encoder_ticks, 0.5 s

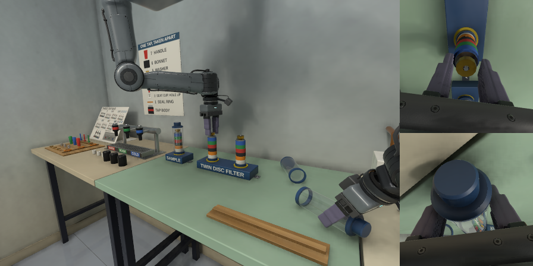R joints 21 58 -118 71 28 14 46, 169 -380 824, 30 49 -82, -86 52 0, 60. L joints -2 3 -41 94 69 -92 52, 337 93 969, 0 -1 -100, -98 17 0, 37. Torso joints 700. Base. Camera -367 -381 1130, 78 60 -19, 60 -80 -4
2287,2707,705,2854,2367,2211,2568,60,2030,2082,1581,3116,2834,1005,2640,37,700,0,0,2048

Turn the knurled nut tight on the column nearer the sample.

2285,2705,705,2850,2368,2212,2570,50,2036,2086,1571,3112,2844,1003,2788,0,701,0,0,2048
